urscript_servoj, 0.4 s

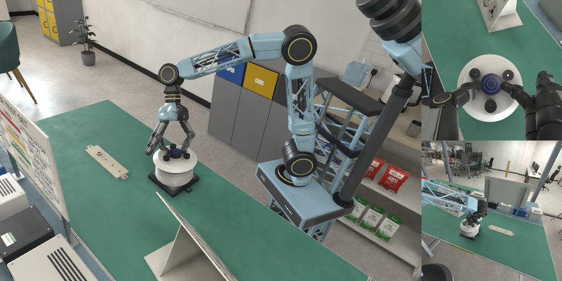R joints 25 12 -1 105 32 76 -32, 600 -111 153, 8 53 -85, 99 -11 3, 40, tips 0 -33 175, 30 103 173, 0 30 177, -30 99 175. Torso joints 291. Base. Camera 904 725 826, -39 -72 -57, -91 40 12
servoj([0.4448, 0.2139, -0.0196, 1.8320, 0.5551, 1.3268, -0.5620])
rq_move(189)
set_thumb([0.000, -0.033, 0.175])
set_index([0.030, 0.103, 0.173])
set_middle([0.000, 0.030, 0.177])
set_ring([-0.030, 0.099, 0.175])
set_torso([0.291])
set_base([0.000, 0.000, 0.0000])

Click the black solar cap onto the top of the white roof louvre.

servoj([0.4448, 0.2177, -0.0194, 1.8369, 0.5563, 1.3187, -0.5664])
rq_move(214)
set_thumb([0.000, -0.018, 0.171])
set_index([0.030, 0.107, 0.170])
set_middle([0.000, 0.009, 0.171])
set_base([0.000, 0.000, 0.0001])
